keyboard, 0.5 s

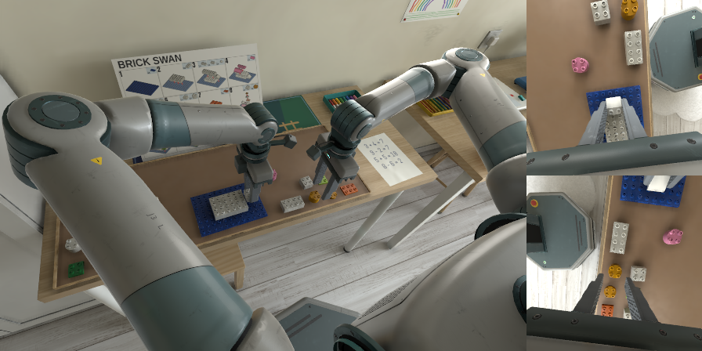R 225 649 452, 0 100 0, -35 0 94, 45. L 20 656 431, 0 100 0, 38 0 -93, 30. Camera 713, 7 80 60, 100 -8 0

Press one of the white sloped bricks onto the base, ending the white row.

L> a1 f16 x11
